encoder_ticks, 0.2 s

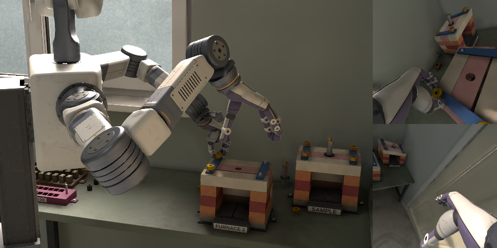R joints 108 89 -74 125 -92 88 -145, 419 -380 491, 0 0 -100, 100 0 0, 96, tips 15 -12 123, 21 106 124, 4 106 125, -13 107 122, -28 104 102. L joints 89 49 -109 110 44 -75 101, 567 249 210, 1 0 -100, -89 -46 0, 29, tips 15 -25 124, 24 -68 125, 6 -69 125, -10 -40 66, -21 -39 60. Torso joints 819. Base. Camera -41 -1502 896, 26 92 -30, 96 -27 0
3278,3063,1208,3466,1004,3048,404,96,15,-12,123,21,106,124,4,106,125,-13,107,122,-28,104,102,3059,2610,806,3295,2543,1198,3198,29,15,-25,124,24,-68,125,6,-69,125,-10,-40,66,-21,-39,60,819,0,0,2048

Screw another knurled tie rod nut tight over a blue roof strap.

3279,3063,1209,3466,1005,3050,404,96,15,-12,123,21,106,124,4,106,125,-13,107,122,-28,104,102,3024,2512,863,3208,2638,974,3456,29,15,-24,124,24,-68,125,6,-68,126,-10,-40,66,-21,-39,60,819,0,0,2048
